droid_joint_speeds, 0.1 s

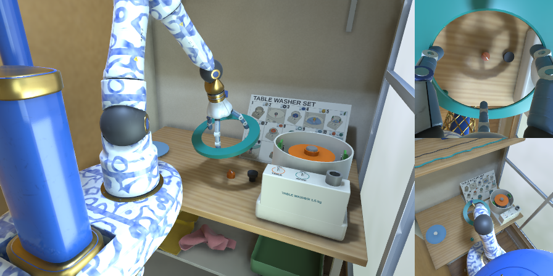R joints -26 17 -43 130 33 21 70, 464 -93 193, 31 -8 -95, -38 -92 -5, 142, tips 0 -78 147, 74 43 144, -74 43 145. Torso joints 589. Base. Camera -396 -437 569, 83 40 -39, 43 -90 0

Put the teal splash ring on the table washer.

[0.32, -0.02, -0.35, -0.39, -0.20, 0.45, -0.43, 0.00, 0.000, 0.000, 0.000, 0.000, 0.000, 0.000, 0.000, 0.000, 0.000, 0.002, 0.000, 0.000, 0.00]
